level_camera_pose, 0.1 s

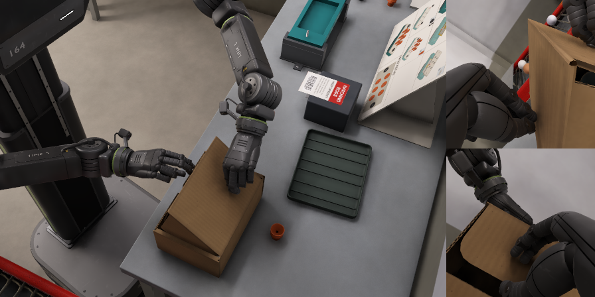R -77 864 554, 85 51 -10, 48 -84 -25, 27, tips 13 20 104, 20 59 105, 6 60 104, -8 34 55, -18 33 50. L 28 851 505, 0 91 -41, 41 37 83, 0, tips 12 -34 105, 20 -41 105, 5 -41 105, -8 -34 53, -18 -33 48. Base. Camera 989, 0 82 58, 100 0 0
R481716389585551490548416475027t500500500i500500500m500500500r500500500l500500500 L507713376500591459541537583000t500500500i500500500m500500500r500500500l500500500 B500500500

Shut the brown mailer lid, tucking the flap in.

R480718389580560493556422471026m500498502l499500499 L504713378500591459541537583000t501496498i500501500m500501500l501500499
